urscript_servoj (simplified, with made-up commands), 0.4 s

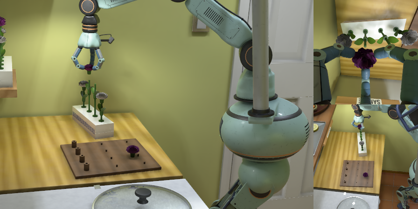R joints -13 41 62 -2 70 -93, 604 134 238, 0 0 -100, -27 96 0, 39, tips 0 -30 133, 23 12 133, -24 13 133. Torso joints 286. Base. Camera -255 1771 661, 31 -90 -29, -94 -34 6
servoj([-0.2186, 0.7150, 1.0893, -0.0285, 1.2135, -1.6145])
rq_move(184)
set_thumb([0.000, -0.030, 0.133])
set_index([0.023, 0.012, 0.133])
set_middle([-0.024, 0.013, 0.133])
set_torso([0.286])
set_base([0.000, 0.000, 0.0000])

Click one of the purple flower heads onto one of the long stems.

servoj([-0.2168, 0.7279, 1.1178, -0.0295, 1.1708, -1.6146])
rq_move(211)
set_thumb([0.000, -0.022, 0.130])
set_index([0.012, 0.006, 0.127])
set_middle([-0.013, 0.007, 0.127])
